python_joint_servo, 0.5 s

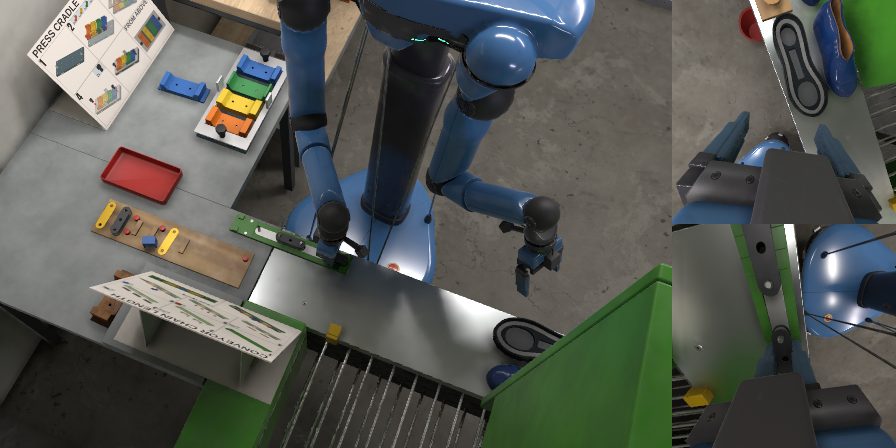R joints -43 2 105 0 -106 124, 346 32 38, 0 0 -100, -99 -16 0, 24. L joints 69 -9 143 0 -113 0, 195 511 195, 13 35 -93, 93 -36 0, 94. Torso joints 655. Base. Camera 930 333 1589, -39 -20 -90, -51 86 4
right.servo_j([-0.749, 0.030, 1.826, 0.001, -1.855, 2.162])
right.gripper.move(0.024)
left.servo_j([1.196, -0.149, 2.502, -0.007, -1.971, 0.000])
left.gripper.move(0.094)
torso.move(0.655)
base.move(0.000, 0.000, 0.000)

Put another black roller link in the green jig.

right.servo_j([-0.750, 0.027, 1.810, 0.000, -1.834, 2.162])
right.gripper.move(0.034)
left.servo_j([1.195, -0.149, 2.501, -0.007, -1.971, 0.001])
